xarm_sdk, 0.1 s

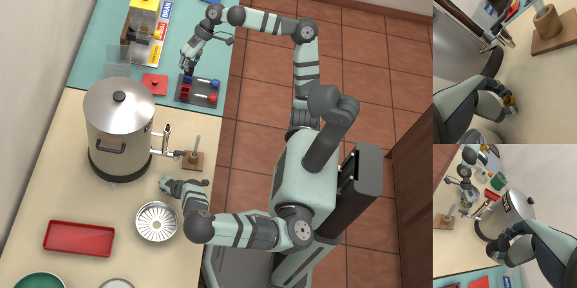R 500 -294 339, 0 0 -100, 58 81 0, 26, tips 13 19 104, 20 57 105, 5 59 105, -8 36 47. L 469 30 12, 0 -1 -100, -84 55 0, 20, tips 13 -23 104, 20 -56 105, 5 -56 105, -9 -36 47. Base. Camera 392 804 1612, -3 -54 -84, -97 -19 15
right.set_servo_cartesian([500.3, -293.6, 338.6, 179.8, -0.1, 144.4])
right.set_gripper_position(278)
right.move_thumb(13.1, 19.3, 104.5)
right.move_index(20.1, 57.4, 105.3)
right.move_middle(4.9, 59.2, 105.1)
right.move_ring(-8.2, 36.0, 46.8)
left.set_servo_cartesian([468.7, 30.4, 12.0, -179.8, -0.3, -123.4])
left.set_gripper_position(213)
left.move_thumb(12.6, -23.1, 104.1)
left.move_index(20.2, -55.6, 105.3)
left.move_middle(5.5, -56.2, 105.1)
left.move_ring(-8.7, -35.9, 47.2)
base.move(0.0, 0.0, 0.0)

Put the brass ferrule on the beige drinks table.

right.set_servo_cartesian([500.6, -293.5, 338.7, 179.9, -0.1, 144.4])
right.set_gripper_position(119)
right.move_thumb(13.2, 32.3, 101.5)
right.move_index(19.1, 53.3, 104.2)
right.move_middle(4.8, 51.3, 102.3)
right.move_ring(-8.3, 36.0, 46.7)
left.set_servo_cartesian([468.1, 30.7, 9.7, -179.9, -0.3, -123.4])
left.set_gripper_position(350)
left.move_thumb(12.6, -15.1, 104.1)
left.move_index(20.2, -63.6, 105.3)
left.move_middle(5.5, -63.2, 105.1)
left.move_ring(-8.7, -34.9, 49.2)
base.move(0.1, 0.0, 0.0)
